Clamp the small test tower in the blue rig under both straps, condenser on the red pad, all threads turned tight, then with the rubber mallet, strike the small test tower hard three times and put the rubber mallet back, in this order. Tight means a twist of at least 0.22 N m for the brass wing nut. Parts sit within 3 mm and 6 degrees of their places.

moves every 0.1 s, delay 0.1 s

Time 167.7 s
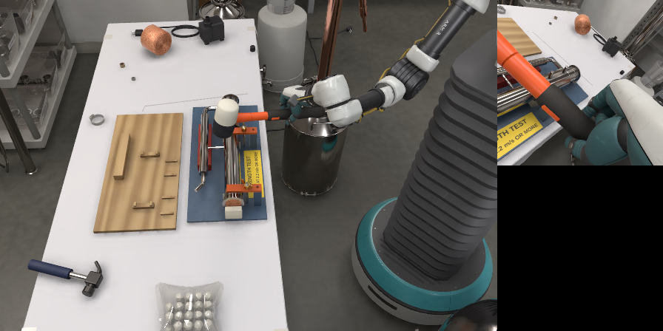C549 R530737496486599501451492587009t513528624i516556624m507546561r490543555l478542551e617706512

R511537506t506533488
Rt504531488i503484492
hold
hold
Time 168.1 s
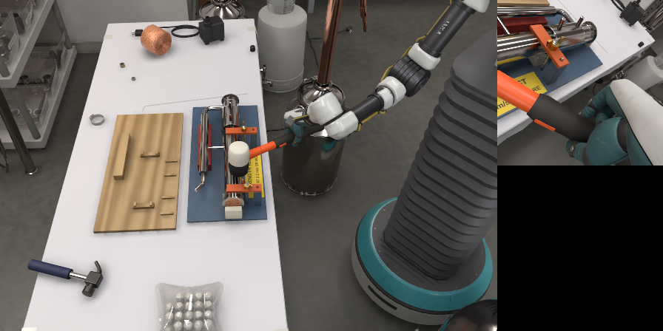C549 R535755499494600494451503587007t514528624i519554622m507547561r490543555l478542551e621709519

R500490500497501502500
R500479500495502506500
R501470500494503509500
R503467501494503511500
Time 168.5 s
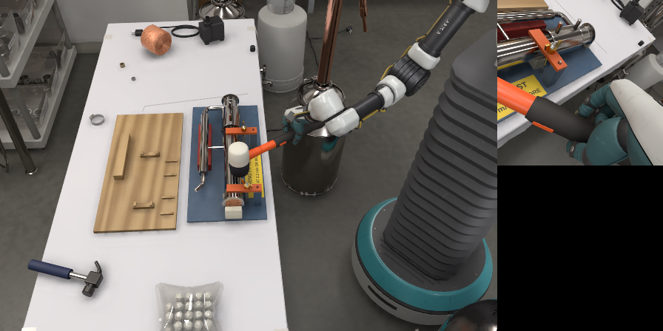C549 R535750499490599490453504588008t513527624i522555623m507546561r490543555l478542551e622710521

R503464501494503513500
R503464500494503514500
R503463500494503515500
R502464499495503515500t504532488i499482491
